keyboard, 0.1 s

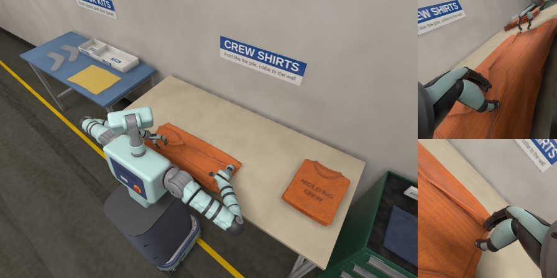R 86 1283 785, 5 97 22, 54 -21 81, 30, tips 13 18 104, 18 61 105, 3 60 105. L -359 1275 1002, 29 93 -22, -90 20 -38, 30, tips 13 -18 105, 18 -61 106, 4 -61 105. Base. Camera 1317, -2 77 64, 100 3 0

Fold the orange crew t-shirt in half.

R> r6 k1 x1 L> r6 w1 e1 x1
